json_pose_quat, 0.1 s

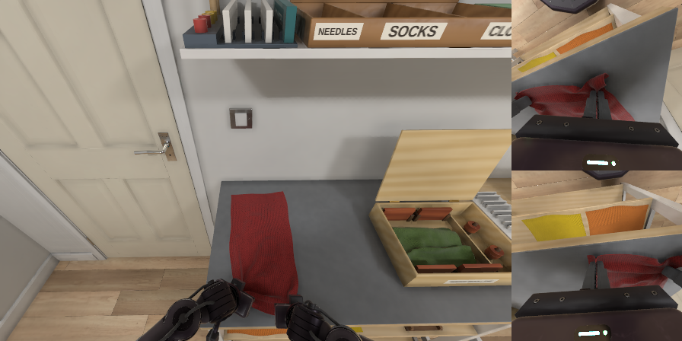R 331 -105 821, 41 0 -91, 1 100 0, 2. L 369 45 820, 36 -19 -91, 46 89 0, 2. Base. Head 0 42. Camera 137 -1 1548, 74 0 -67, 0 -100 0
{"right": {"position": [0.331, -0.105, 0.821], "rotation": [0.208, 0.007, 0.978, -0.001], "gripper": 0.002}, "left": {"position": [0.369, 0.045, 0.820], "rotation": [0.201, 0.233, 0.950, -0.051], "gripper": 0.002}, "base": [0.000, 0.000, 0.000], "head": [-0.001, 0.734]}

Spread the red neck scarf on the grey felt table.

{"right": {"position": [0.327, -0.106, 0.816], "rotation": [0.209, 0.008, 0.978, -0.001], "gripper": 0.000}, "left": {"position": [0.368, 0.046, 0.816], "rotation": [0.201, 0.234, 0.950, -0.051], "gripper": 0.000}}
